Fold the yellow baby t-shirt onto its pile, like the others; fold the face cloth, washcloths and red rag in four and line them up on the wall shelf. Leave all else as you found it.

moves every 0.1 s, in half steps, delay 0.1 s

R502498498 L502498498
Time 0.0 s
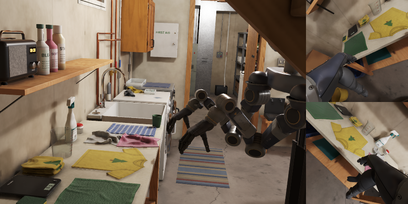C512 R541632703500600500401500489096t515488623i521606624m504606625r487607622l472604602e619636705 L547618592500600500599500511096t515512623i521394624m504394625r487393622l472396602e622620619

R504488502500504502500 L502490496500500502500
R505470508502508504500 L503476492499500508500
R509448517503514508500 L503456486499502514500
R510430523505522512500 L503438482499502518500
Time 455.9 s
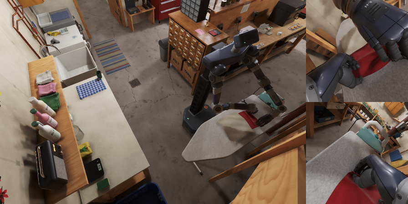C556 R737858453502600501586498551009t516538622i521560624m504564624r488560622l472561609e639814443 L752858422498600499592502539028t515474624i521431625m504431625r487431621l472429609e762796503

Rt499493502i500503501m500501501r500501500l500501500 Lt500496499i500503499m500501499r500506501l501506500
Rt499491502i500506501m500503501r500506500l500506500 L499502502t501491498i500506499m500503499r500506500
Rt499490502i500507501m500504501r500509500l500508500 Lt501489497i500506498m500503499l500504500
R496504499t499489502i500507501 L499502502i500504499
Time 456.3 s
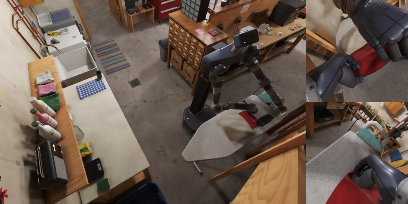C556 R737858453502600501586498550012t516536622i521562624m504564625r488562622l472564609e639814443 L752858422499600500592501539020t516469623i521435625m504433624r487436622l473434610e762796503

Rt499488502i500506501m500504500 Lt500497499r500501500l500502500
Rt499488502i500505501m500503500 L499500502t499502501i500500501r500501500
R497506500t499489502 L499502502t499504502i500499501m500500501
Rt500489503m500500501 Lt499504502r500501500
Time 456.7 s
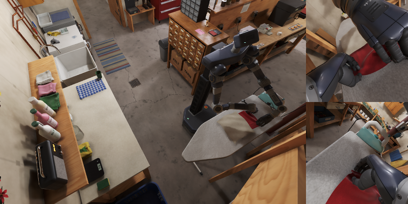C556 R737858453502600501586498551023t515530623i521568625m504568625r488568622l472569609e639814443 L752858422498600499592502539014t516465622i521437624m504434624r487437621l473436610e762797503

Rt500489502m500499500 Lt500503501m500501501r500502500l500501500
Rt500498501i500498500r500495500l500496500 Ll500502500
R494506498t501503499i500496499 L499504502501500498500t500504501r500502500
Rt501504499i500495499m500499500
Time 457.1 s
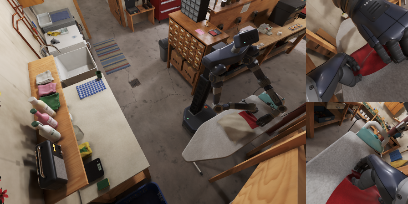C556 R737857453502600501586498551024t515529624i521569626m504568625r488567622l472568609e639814443 L752858422498600499592502539015t516466623i521437625m504434625r487439621l473437610e762796503

Rt501508498i500494498m500498499l501498500 L499502502r500499500l500499500
R499504502t501513496i500492498m500496499 Li500498501m500499500r500497500l500497500
Rt502521493i500489497m500494498 Lt500499500i500500501m500501500r500499500l500499500
Rr500499500l500499500 Lt500494499i500502500r500501500l500501500
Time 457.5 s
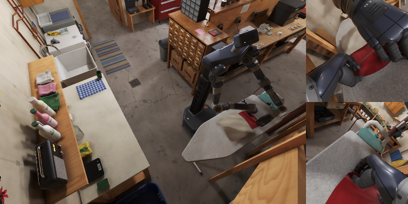C556 R737858453502600501586498551007t516540621i521560623m504565624r488563622l473564609e639814443 L751858422499600500592501539016t516467623i521437625m504435625r487438621l473436610e762796502

R499502502t501508498m500496500r500498500l500498500 Lt500492498i500503499m500502500
R497504500t500504499i499496499r500497500l500497500 Lt500494499m500502500r500502500l500502500
Rt500500501i499498500m500499501r500497500 Lt500499500r500502500
Rt500497502i500499501r500497500l500497500 Lt500503501i500500501
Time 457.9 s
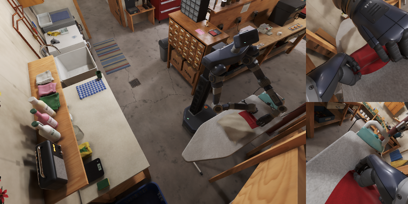C556 R737858453502600501586498551000t516545620i521558623m504561624r488560622l473562609e639814443 L751858422498600500592502539008t516461622i521439624m504437625r487440621l472438609e762796502

Rt500495502i500500501m500501501 L500504503i500499501l500501500
Rt500495502r500498500 Lt500502501i500500501r500501500
Rt500495502i500502501r500500499l500501500 Lt500499500i500501500m500501500l500501500
Rt499496503i500501502m500498501r500496500l500495500 L500502503t500496499i500503499m500502499r500501500l500501500
Rt499497502i500500501m500497501r500495500 Lt501485495i500508497m500506498r500501500l500501500
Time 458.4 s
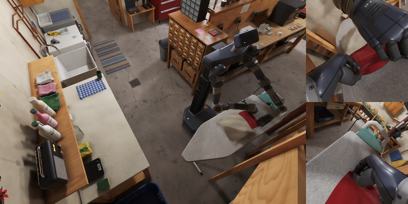C556 R737858453502600501586498550002t516541622i521557624m504560624r488557621l473560609e639814443 L751858422498600499592502539009t516462623i521440625m504437625r488442621l472440609e762796503

R497506500t499498502i500498501l500494500 Lt503475488i500514494m500508497r500501500l500501500
R497506500t499500501i500497500m500495500r500495500l500494500 Lt503476487i499514494m500508497
Ri500497500m500495500r500495500l500494500 L499502502r500501500l500502500
R497506500t499501501i500495500m500495500r500495500 Lt503485492i499514495r500502500
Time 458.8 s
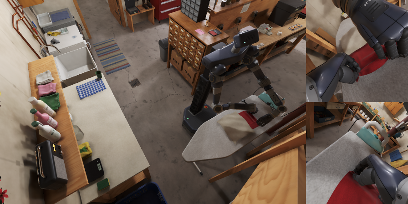C556 R737858453502600501586498550000t516542624i521556625m504556625r488551622l472552610e639814443 L752858422499600500592501539000t516448618i521443623m504444622r488443621l472441609e762797503

R497504500t499502501i500499500m500495500 Lm500504499
Rt499503501m500494500 Li500515494l500501500
Rt499505500i500500499m500493499 Lt504485492i499516494m500505499r500502500l500502500
Rt500506498i500493498m500496498
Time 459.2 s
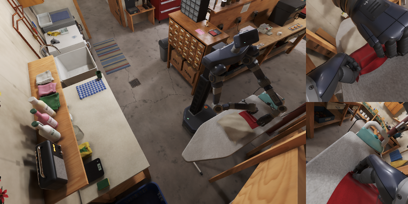C556 R737857453502600501586498551000t516542625i521557626m504553627r488548622l472549610e639814443 L752858422499600500592501539000t515448618i522444624m504446623r488445621l472443609e762796503

R496506499t502520491i499485495m501493496 Lt503484492r500502500
Rt504534484i498477492m501488494 L499502502i498516493m501505498l500501500
R497504500t504538481i498476490m501487493 Lt504483491r500501500l500501500
Lt504483490i498517493r500501500l500502500
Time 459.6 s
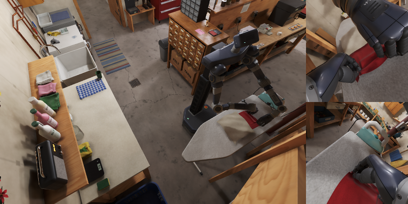C556 R737857453502600501586498551000t515543625i522555626m504552626r488548622l472549610e639814443 L752858422499600500592501539000t515448619i522444625m504447623r488447621l472444609e762796503

L499500502m500505498r500501500
Lr500501500
Rt505537481i497476489m501486493 Lt503482490r500501500
R499504502
Lr500501500
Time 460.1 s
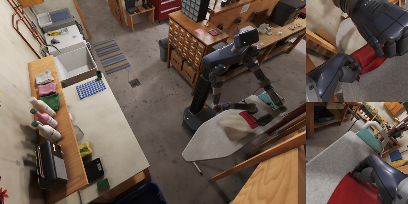C556 R737857453502600501586498551000t515545625i522555627m503552627r488548622l472549610e639814443 L752858422499600500592501539000t516447619i524445625m504449622r488448621l472446609e762796503

Ri496475489 Li496517493m500504499l500501500
Lt503482489
hold
Rt505536481m503488494 Lt503481489i495517492m501504498r500501500
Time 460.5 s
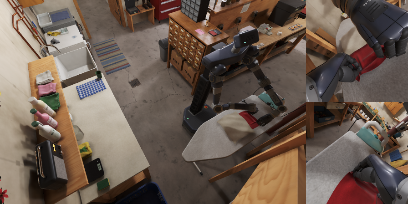C556 R737857452502600501586498550000t515546625i522555627m502549626r488547622l472549610e639814443 L752858422499600500592501539000t516447619i525445625m504450623r488449621l472447609e762796503

Ll501501500
hold
R496504505502500501500
hold
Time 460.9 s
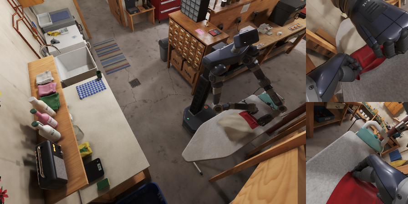C556 R737857452502600501586498550000t518546625i523556627m508551627r488547622l472549610e639814442 L752858422499600500592501539000t517446619i526446625m505452621r488450621l473448609e762796503

hold
R499502507500498503500 L502498504499500502500
R502496510499498504500 L506492508497500503500
R507490511498498506500i496473488 L511484509496498505500t503487492i495512495
R510484513496498507500 L513480513495498506500
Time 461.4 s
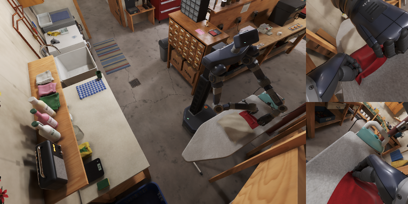C556 R737857453500600501586499551000t518546625i523556627m508551627r488547622l472549610e640813442 L752857422497600499592503539000t516441616i525451623m505452621r488450621l473448609e763797503

R511486515495498506500 L514484514496498507500
R508492509 L509492510i496512494r500501500
Li496513494
Li497513493r500499500l500499500
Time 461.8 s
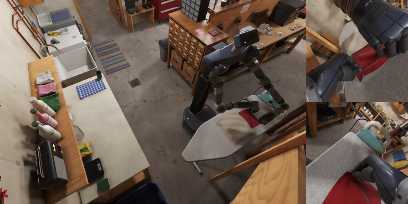C556 R740855455496600498585504552000t518546625i523556627m508551627r488547622l472549610e644811440 L755855424493600497591508541000t515441617i522450624m504452621r488450621l473448609e764797506

L497498500t504488492i500514494
L497490503501498498500t504493494i501510496m500497503r500497500l499497500
L496480505502496494500t503509501i502499501m498489507r500492501l500495500
L495476506504496493500t501525505i503488503m497483508r500489500l500490500
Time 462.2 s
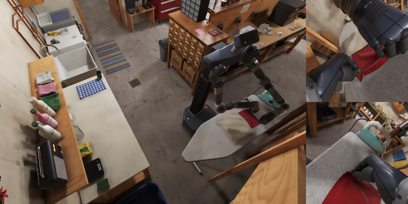C556 R740854455496600498585504552000t518546625i523556627m508551627r488547622l472549610e644811440 L755854424493600497591507541000t513442617i520450624m505457617r488449621l473447609e764797507

L495476506504496493500t499529505i502486504m498480508r500493499l500492500
L496482505i503486505r500492500l500491500
Lt498525506i503486505m497479510r500495500
Li501489503
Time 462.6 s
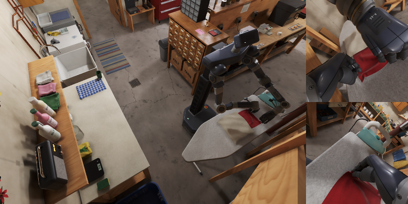C556 R740854455496600498585504552000t518546625i523556627m508551627r488547622l472549610e644811440 L755849425498600499590502544000t516448614i523445626m505456617r488439621l472437609e766797509

Lt499508502i499495501m500494502
Lt500503502m499498500
Lt501504502i499495500m501500499
Lt501512503i498486500m501510491r500507497l501502499
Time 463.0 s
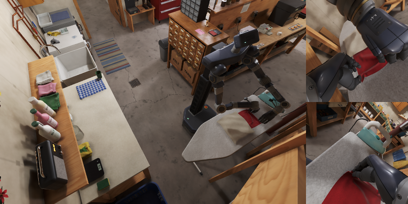C556 R740854455496600498585504552000t518546625i523556627m508551627r488547622l472549610e644811440 L755849425498600499590502544022t513471621i524433629m502436626r487435621l472434609e766797509

Lt501526503i497473498m503518475r502522480l504516492
L499498502t501532501i497465496m503518459r502524463l507527475
Lt501529498i496472494m502509465r503516454l506524458
Li495484495m501502476r501502468l502510461
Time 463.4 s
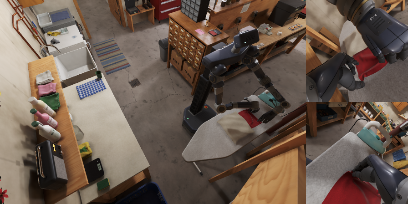C556 R740854455496600498585504552000t518546625i523556627m508551627r488547622l472549610e644811440 L755849425498600499590502544040t514489625i521417629m505451608r487451609l475444605e766797509

Lm501500489r500500486l500500477
Li497495498l500499494
Lr500500498l500500498
Lm500500499r500500498l500500498
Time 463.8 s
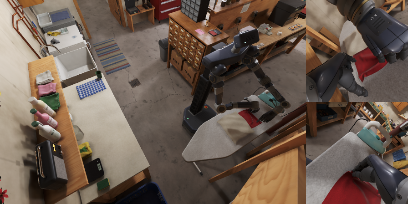C556 R740854455496600498585504552000t518546625i523556627m508551627r488547622l472549610e644811440 L755849425498600499590502544069t515512623i516399625m506456575r490460570l479461561e766797509

Lt501490502i500505501r500499497
Lt501482502i500512501
Lt500483501i500511500r500500498
Lt500487500i500507499r500500499
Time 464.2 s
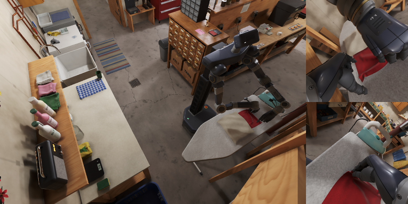C556 R740854455496600498585504552000t518546625i523556627m508551627r488547622l472549610e644811440 L755849425498600499590502544058t515503624i515403626m506456574r490460567l479461560e766797509

Lt500488500i500508499
Lt500486500i500512500
Lt500493500i500512500
Lt500497500i500511500
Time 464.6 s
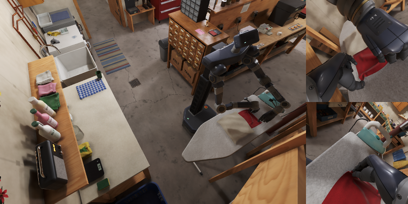C556 R740854455496600498585504552000t518546625i523556627m508551627r488547622l472549610e644811440 L755849425498600499590502544035t515486624i515416625m506456574r490460566l479461559e766797509

Lt500499500i500505500
Lt500498500i500503500
Lt500497500
Lt500496499i500506499m500500499
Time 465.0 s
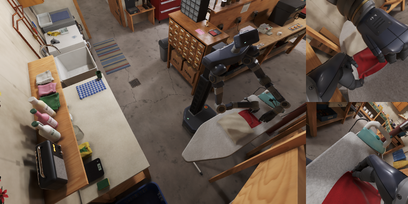C556 R740854455496600498585504552000t518546625i523556627m508551627r488547622l472549610e644811440 L755849425498600499590502544026t515482624i515426625m506456574r490460566l479461559e766797509

Lt500498500i500501500m499500500
Lm500500501
Lm500500501
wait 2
L496512502
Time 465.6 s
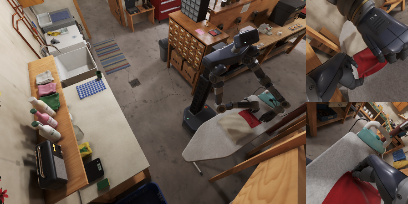C556 R740854455496600498585504552000t518546625i523556627m508551627r488547622l472549610e644811440 L755849425498600499590502544022t515479624i515427625m506457575r490460566l479461559e766797509

L496524502
L496528502499498502500
L497526503
L497516503
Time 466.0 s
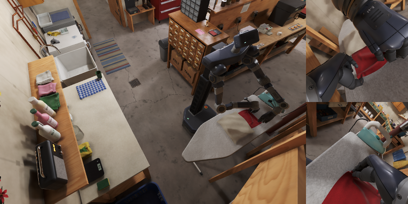C556 R740854455496600498585504552000t518546625i523556627m508551627r488547622l472549610e644811440 L755853425498600499590503544023t515479624i515427625m506457575r490460566l479461559e765799509

hold
L496498502
hold
hold
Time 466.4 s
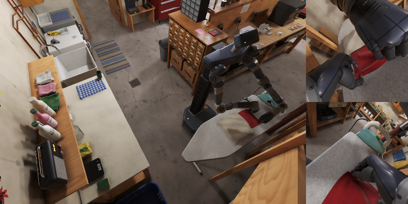C556 R740854455496600498585504552000t518546625i523556627m508551627r488547622l472549610e644811440 L754856425497600499590503544023t515479624i515427625m506457575r490460566l479461559e764799509

L499500502
L499502502
hold
hold
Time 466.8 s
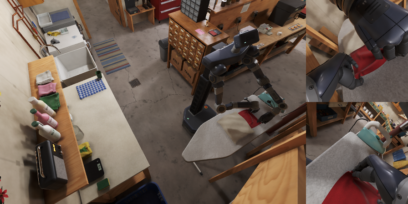C556 R740854455496600498585504552000t518546625i523556627m508551627r488547622l472549610e644811440 L754856425497600499590503544023t515479624i515427625m506457575r490460566l479461559e764799509

L499502502
hold
L496500502
hold
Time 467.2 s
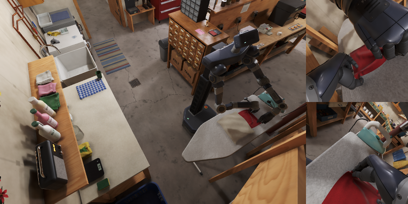C556 R740854455496600498585504552000t518546625i523556627m508551627r488547622l472549610e644811440 L755857425497600499590503544023t515479624i515427625m506457575r490460566l479461559e764799509

L499500502
L499502502t500499500i500501500
L497504500t500494499i500505499m500500499r500500499l500500499
Lt500497500i500503500m500500499r499500500l501500500
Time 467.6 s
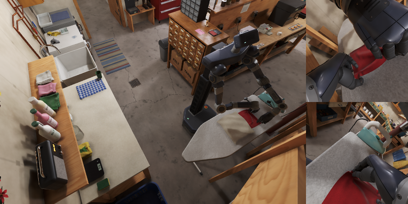C556 R740854455496600498585504552000t518546625i523556627m508551627r488547622l472549610e644811440 L754857425497600499590503544022t515479624i515427625m506457575r490460566l479461559e764800509

Lt500496500i500503500r500500499
L499500502t500500501i499500500m500500501r500500501l500500501
Lt500496499i500504499m500499500r500500499l500499500
L497502503t500501500i499500500m500500501r500500501l500500501
Lt500496499i501504500m500500499r500500499l500500499
Lt500492499i501508499m500500497r500500497l500500498
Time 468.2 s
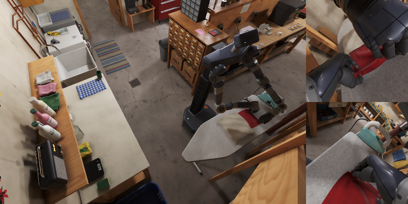C556 R740854455496600498585504552000t518546625i523556627m508551627r488547622l472549610e644811440 L754858425497600499590503544014t515473624i515432625m506456574r490460566l479461559e763800508

L499502502t501487497i502513497m500500497l501500497
Lt501487497i501512497m500500497r500500497l501499497
L497502500m500500497r500500497
Lt500499500i499500500m500500497l501500498
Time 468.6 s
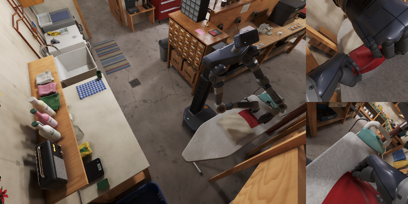C556 R740854455496600498585504552000t518546625i523556627m508551627r488547622l472549610e644811440 L755858426498600499590503544001t516465622i517441623m506457571r490460563l479461557e763800508

L496500502t499503501i499497501m500500497r500500497l500500498
L497502503t499504502i499496502m500500497l500500498
Lt499505502i499496502m500499498r500499498
Lt500505502i499496502m500499500r500498500l500499500
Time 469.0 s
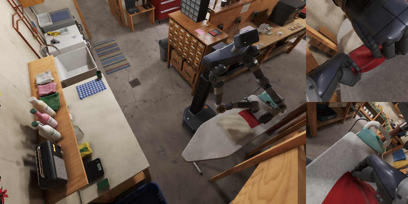C556 R740854455496600498585504552000t518546625i523556627m508551627r488547622l472549610e644811440 L754858425497600498590503544000t515461621i516443623m507456567r490460560l479460554e763800508

L499504502t500507502i499494502m500500503r500499502l500500502
Lm500500502r500500502
L499504502m500500502r500501503l501501502
Lm500500502r500501503l501501503
Lt499505502r500501503
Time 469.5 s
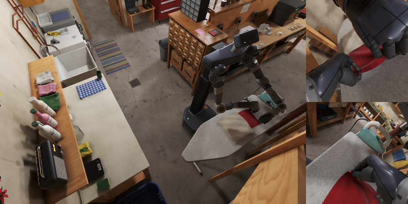C556 R740854455496600498585504552000t518546625i523556627m508551627r488547622l472549610e644811440 L754858425497600498590503544000t516463623i516441624m507456568r490459561l479460556e763800508

L499502502t499501502i500500501m499500505r500500504l500500503
Lt499500502i500501501
L500504503t499499501i500503501
Lt499497500i500504500
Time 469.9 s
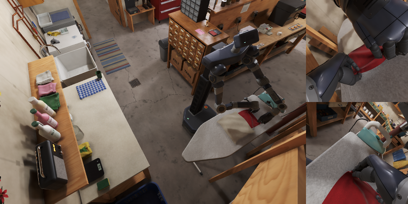C556 R740854455496600498585504552000t518546625i523556627m508551627r488547622l472549610e644811440 L754858425497600499590503544000t516463624i516441625m506456573r490460566l479461559e763800508

Lt499496500i500506500
L499504502i501507499
L500504503t500496500i500502499
Lt500495500
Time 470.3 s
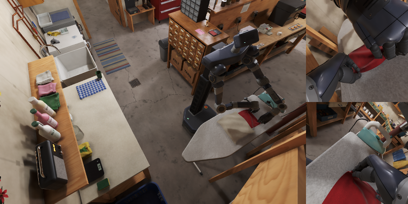C556 R740854455496600498585504552000t518546625i523556627m508551627r488547622l472549610e644811440 L754858425497600498590503544000t515460624i516443626m506456574r490460566l479461559e763800508

Lt500495500
Lt500496500
L499502502
Lt501495498i501507498r500500499l500500499
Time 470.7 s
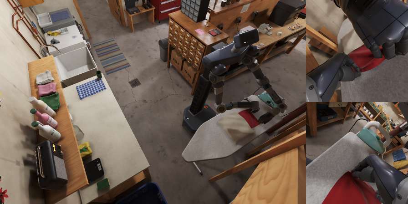C556 R740854455496600498585504552000t518546625i523556627m508551627r488547622l472549610e644811440 L754858425497600498590503544000t515456625i516443626m506456574r490460566l479461559e763800508

Lt501489495i502513496m501500497r500500497l500500497
Lt502486494i503516494
Lm500500497r500500497l501500497
Lm500500497r500500497l501499498
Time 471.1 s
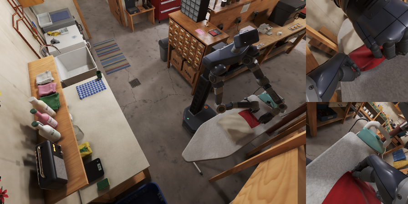C556 R740854455496600498585504552000t518546625i523556627m508551627r488547622l472549610e644811440 L754858425497600498590503544000t515454624i516445625m507456571r491460564l479461557e763800508

Lm500500497l501499498
Lm500500497r500500497l500500498
Lm500500497l500500498
L499504504m500500497r499500497l500500498
Lm500500497l500499498
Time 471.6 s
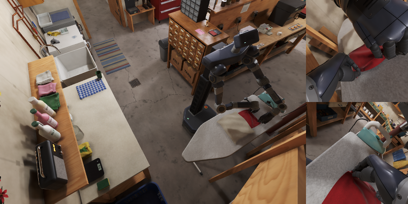C556 R740854455496600498585504552000t518546625i523556627m508551627r488547622l472549610e644811440 L754858425497600498590503544000t515454624i517445625m506456567r491460560l479460554e763800508

Lm500500497r500499498
Lr500499498l500499499
Lm500499498l500499499
Lr500499499
L499502504
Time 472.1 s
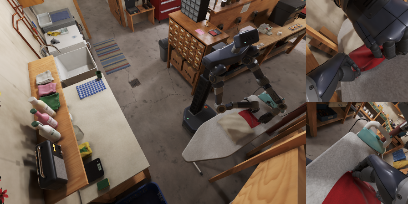C556 R740854455496600498585504552000t518546625i523556627m508551627r488547622l472549610e644811440 L754858425497600498590503544000t515454624i517445625m506455563r490459557l478458551e763800508

R500498503 L502500507500500500500r500498499
R503498505499498502500 L505496509500502503500
R508498506 L510488513499502504500
R511498509499498502500 L513482516498500506500
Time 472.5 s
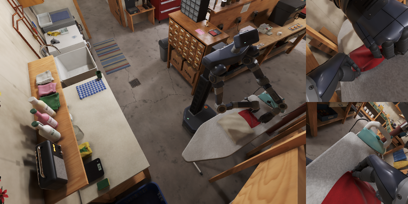C556 R740854455496600498585505553000t518546625i523556627m508551627r488547622l472549610e645810440 L755857426496600498590505544000t515454624i517445625m506455563r490457556l478458551e763800509

R514498511499498502500 L514486517496500505500
R517496514497498503500 L517490517496500505500t502488495
R518496515496498505500 L520494517498498506500
R516498516496498505500 L520496517498498506500
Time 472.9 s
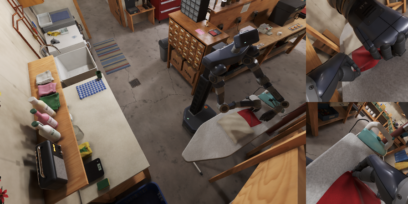C556 R744854457494600496584507554000t518546625i523556627m508551627r488547622l472549610e649808439 L758855429492600496590509544000t515455624i517445625m506455563r490457556l478458551e765800512

R517496514497498503500 L519496518498498506500
R518496515497498503500 L519494518498498506500
R517494517497498503500 L519494518498498506500t501491496i501510496m500500499r499499499l500499499
R516496516497498503500 L520496517496498505500t501499499i500503499l500500499
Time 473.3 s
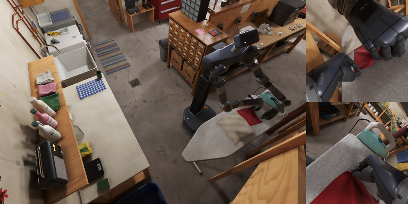C556 R748853461490599494583511555000t518546625i523556627m508551627r488547622l472549610e656805439 L764854433487599494588514545000t515455624i517445625m506455563r490457556l478458551e766801514

R513496513497498503500 L515496513497498503500i500502499m500501502r500501501l501501501
R508496509 L509496510m500501504r500502503l501502503
R503498505499500502500 Lm500501504r500502504l501501503
R499498502 L499498502500500500500m500501503l500501503
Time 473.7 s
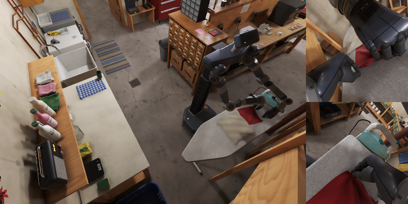C556 R751853463488599492582514555000t519546625i523557627m508551627r488547622l472549610e661803440 L767853435485599492587517546000t515456624i516445625m506456565r490458557l479459552e766801516

Lr500500502
hold
Lm500500501
hold
L494498501t500501500i501500500m500500501r500500501
L488494498501504498500t500513501i499490501m500500502r500500502l501500502
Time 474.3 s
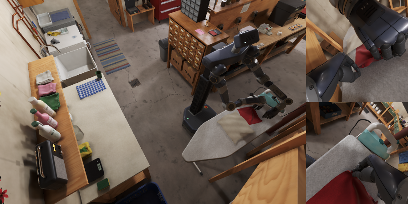C556 R751853463488599492582514555000t519546625i523557627m508551627r488547622l472549610e661803440 L767853435485599492587517546000t515456624i516445625m506456568r490458560l478460555e767801516

L480492493502508494500t500525501i498479501m500500502l500500503
L473488488504510493500t500528500i498477500m500500502r500500502l500500503
L472484487504512493500m500500502r500500502
L470484486502512491500t500509499m500500505r500500502l500500502
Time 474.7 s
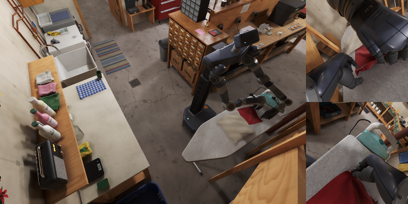C556 R751853463488599492582514555000t519546625i523557627m508551627r488547622l472549610e661803440 L763852433488599495590513541026t515481625i515424626m506457570r490459563l478460558e766800514

L469488487502512491500r500500502
L468496489502514494500l501500501
L468500489502514494500r500501501l501501501e499486473
L468500489502514494500t500499501i500501500r500501501e499484473
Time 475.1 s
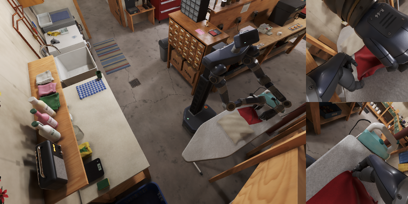C556 R751853463488599492582514555000t519546625i523557627m508551627r488547622l472549610e661803440 L757850431493600498595507532033t515487624i515420625m506457575r490459565l478460559e766798510

L472498490501514496500
L478500492500510497500
L484500494500506497500
hold
